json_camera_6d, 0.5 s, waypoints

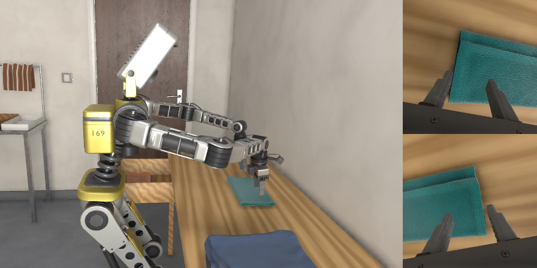R 242 228 1271, 7 92 39, 15 38 -92, 54. L 208 170 1505, 11 99 12, 12 10 -99, 54. Base. Camera 1363, 5 -97 -24
{"right": {"position": [0.242, 0.228, 1.271], "rotation": [0.987, -0.122, 0.106, 0.145, 0.376, -0.915], "gripper": 0.054}, "left": {"position": [0.208, 0.170, 1.505], "rotation": [0.987, -0.122, 0.104, 0.117, 0.105, -0.988], "gripper": 0.054}, "base": [0.000, 0.000, 0.000]}

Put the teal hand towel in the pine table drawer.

{"right": {"position": [0.239, 0.280, 1.286], "rotation": [0.991, -0.082, 0.108, 0.132, 0.401, -0.907], "gripper": 0.054}, "left": {"position": [0.208, 0.223, 1.517], "rotation": [0.990, -0.082, 0.113, 0.120, 0.086, -0.989], "gripper": 0.054}, "base": [0.000, 0.000, 0.000]}
